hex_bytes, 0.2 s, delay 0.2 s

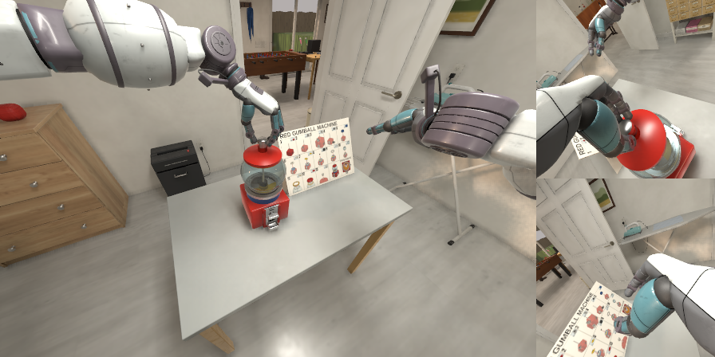R 335 235 493, -35 57 74, 90 0 43, 27, tips 21 25 153, 22 92 155, 9 54 93. L -18 279 509, 0 100 1, -100 0 9, 30, tips 21 -31 153, 33 -81 154, 9 -81 154. Base. Head 0 41. Camera 1378, 0 66 75, 100 0 0

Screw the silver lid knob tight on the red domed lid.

800800800800800800C438008008008008008008008008008057FD7FB807813C69EAF81D7147A47F38797D97F98757C9800800800800800
